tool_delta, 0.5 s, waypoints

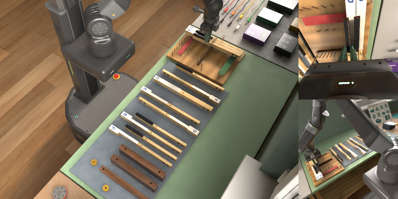R 288 1180 1171, 3 100 -2, 58 0 81, 10. Base. Camera 1258, -1 83 56, 100 1 0

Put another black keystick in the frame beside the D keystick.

R500500505500500500515 B500500500
